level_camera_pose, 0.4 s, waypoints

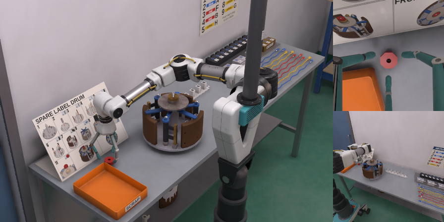R -251 1422 1734, 1 100 0, 98 -1 18, 70, tips 0 -41 200, 36 21 199, -36 21 200. Base. Camera 1463, 0 56 83, 100 -1 0
R437855684501600500598499518070t500500500i500500500m500500500 B500500500

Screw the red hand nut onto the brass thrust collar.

R437857684501600500598499518064t500505500i496497500m504497500
